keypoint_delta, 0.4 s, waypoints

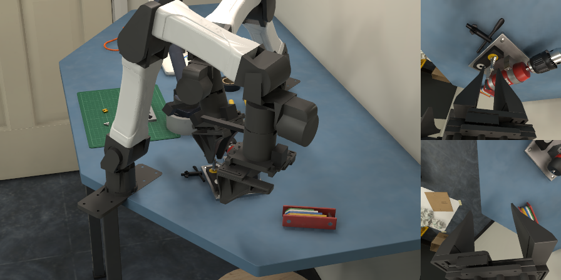R 51 728 1072, -3 100 2, 45 -1 89, 75. L 18 789 1280, 26 93 -27, 72 0 70, 24. Camera 846, 1 50 86, 100 -1 0

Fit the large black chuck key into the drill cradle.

R447494537524500490480500506 L504478504480504480463504505
